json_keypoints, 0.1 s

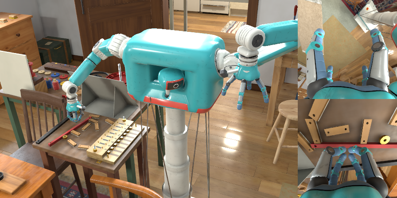R 28 -633 61, 0 1 -100, 57 -82 -1, 14, tips 0 -14 123, 12 0 123, 0 13 123, -12 0 122. L 269 379 559, 0 0 -100, 1 -100 0, 126, tips 0 73 123, 73 0 123, 0 -73 123, -73 0 123. Base. Camera 1318 573 1162, -76 -41 -50, -45 89 -6
{"right": {"points": [28.3, -633.8, 180.6, 18.7, -619.2, 60.7, 37.9, -646.6, 60.4], "thumb": [0.0, -13.8, 123.1], "index": [12.5, 0.0, 122.7], "middle": [0.0, 13.1, 123.1], "ring": [-12.3, 0.0, 122.5]}, "left": {"points": [268.4, 378.4, 679.0, 269.4, 305.9, 558.7, 268.5, 452.0, 559.3], "thumb": [0.0, 72.7, 123.1], "index": [72.8, 0.0, 123.1], "middle": [0.0, -72.8, 123.1], "ring": [-72.8, 0.0, 123.1]}, "base": [0.0, 0.0, 0.000]}

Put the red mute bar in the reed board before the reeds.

{"right": {"points": [28.6, -634.7, 163.8, 18.2, -619.9, 43.9, 38.3, -648.5, 43.7], "thumb": [0.0, -14.4, 123.5], "index": [14.0, 0.0, 123.3], "middle": [0.0, 14.4, 123.7], "ring": [-13.8, 0.0, 123.0]}, "left": {"points": [268.4, 378.6, 679.0, 269.4, 306.1, 558.7, 268.4, 452.2, 559.3]}, "base": [0.1, 0.0, 0.000]}
